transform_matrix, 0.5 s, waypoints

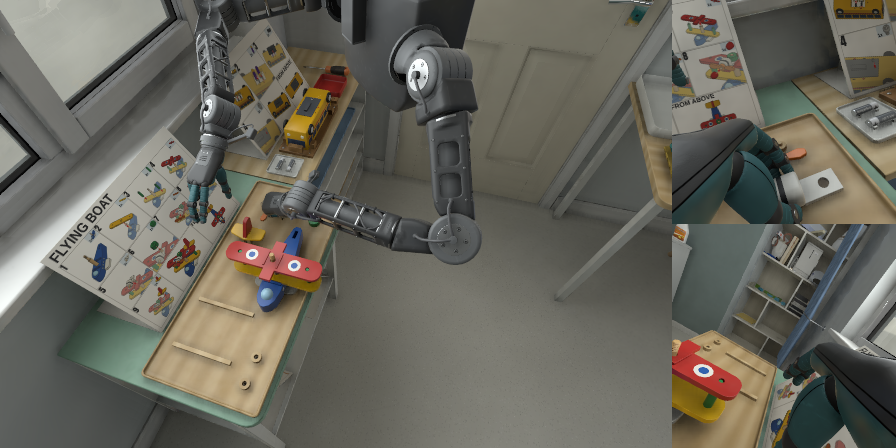R 547 124 167, 17 28 -94, 68 67 32, 96, tips 15 -12 123, 23 106 124, 6 106 125, -10 41 66. L 373 100 27, -25 -27 -93, -74 68 0, 30, tips 15 -24 125, 24 -69 126, 7 -69 125, -10 -41 66. Base. Camera 500 781 867, -23 -55 -81, -91 42 -3
right matrix: -0.719 0.675 0.166 0.547 0.690 0.665 0.285 0.124 0.082 0.319 -0.944 0.167; gripper: 0.096; thumb: 0.015 -0.012 0.123; index: 0.023 0.106 0.124; middle: 0.006 0.106 0.125; ring: -0.010 0.041 0.066
left matrix: -0.628 -0.738 -0.249 0.373 -0.687 0.675 -0.268 0.100 0.365 0.003 -0.931 0.027; gripper: 0.030; thumb: 0.015 -0.024 0.125; index: 0.024 -0.069 0.126; middle: 0.007 -0.069 0.125; ring: -0.010 -0.041 0.066
base: 0.000 0.000 0.000

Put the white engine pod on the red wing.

right middle: 0.005 0.106 0.125
left matrix: -0.628 -0.738 -0.249 0.372 -0.687 0.675 -0.268 0.100 0.365 0.003 -0.931 0.037; gripper: 0.011; thumb: 0.017 -0.047 0.118; index: 0.023 -0.056 0.122; middle: 0.006 -0.057 0.121; ring: -0.010 -0.041 0.061
base: 0.000 0.000 -0.001
